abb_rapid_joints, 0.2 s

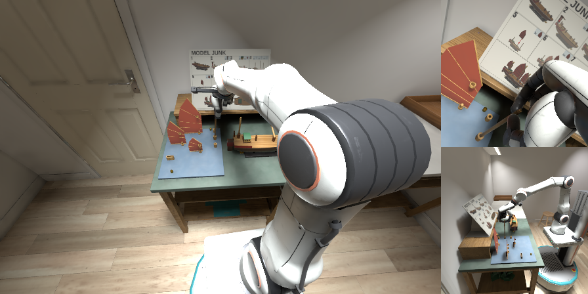R joints -6 2 106 -18 35 9, 671 72 186, 9 5 -99, 99 -8 8, 0, tips 25 53 154, 26 77 156, 9 63 90, -14 59 81, -31 59 73. Torso joints 382. Base. Head -8 47. Camera 20 146 648, 67 -10 -73, -14 -99 0
MoveAbsJ [-6.1,2.3,105.9,-18.3,35.2,8.9], vmax, fine, tool0;
g_MoveTo 0.0;
Set_thumb [24.5,53.0,154.3];
Set_index [26.4,77.1,156.4];
Set_middle [9.4,62.7,90.4];
Set_ring [-14.1,59.4,80.7];
Set_little [-30.9,59.0,73.0];
Set_torso [382.1];
Set_base [0.0,0.0,0.0];
Set_head [-8.0,47.1];

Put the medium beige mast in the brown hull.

MoveAbsJ [-6.0,1.8,104.1,-18.2,37.9,7.2], vmax, fine, tool0;
Set_thumb [25.4,58.6,151.8];
Set_index [27.3,72.0,153.6];
Set_middle [9.4,63.5,90.1];
Set_ring [-14.1,60.2,80.3];
Set_little [-30.5,59.3,72.0];
Set_base [0.0,-0.2,0.0];
